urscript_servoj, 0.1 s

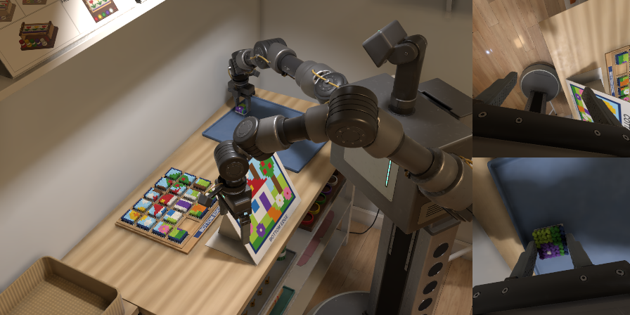R joints 60 90 -146 39 -13 47 55, 54 -908 44, -7 -5 -100, -42 91 -1, 49. L joints 136 -13 -139 84 -30 50 -166, 536 -19 337, 0 0 -100, 0 -100 0, 110. Torso joints 748. Base. Camera 959 887 1330, -34 -71 -61, -89 45 -3
servoj([1.0509, 1.5690, -2.5408, 0.6803, -0.2300, 0.8260, 0.9673]) # right
rq_move(142) # right
servoj([2.3753, -0.2337, -2.4344, 1.4577, -0.5302, 0.8758, -2.8914]) # left
rq_move(0) # left
set_torso([0.748])
set_base([0.000, 0.000, 0.0000])

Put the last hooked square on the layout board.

servoj([1.2157, 1.6001, -2.3401, 0.6690, -0.7290, 0.7149, 0.5647]) # right
rq_move(164) # right
servoj([2.3736, -0.2352, -2.4356, 1.4541, -0.5301, 0.8778, -2.8924]) # left
set_base([0.000, 0.000, -0.0002])
